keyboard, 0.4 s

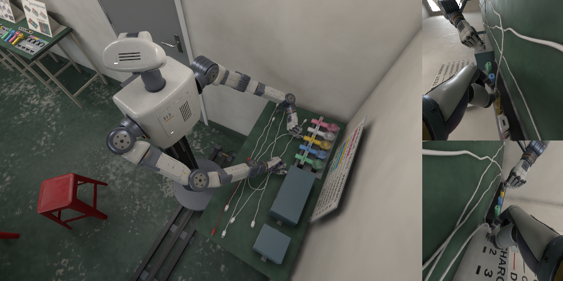R 270 1162 456, 74 58 -36, 47 -5 88, 2, tips 16 34 124, 16 59 125, 7 45 63, -10 43 56, -22 42 51. L 404 1161 676, 67 53 -52, 56 9 82, 0, tips 17 -36 124, 16 -58 125, 7 -45 63, -10 -43 56, -22 -42 51. Base. Camera 1214, -10 86 50, 99 11 0

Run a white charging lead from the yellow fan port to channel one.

R> x2 thumb -1 2 -1 index 0 -3 -2 L> d4 s1 i3 e2 l2 x1 thumb -1 -2 -2 index 0 2 -2
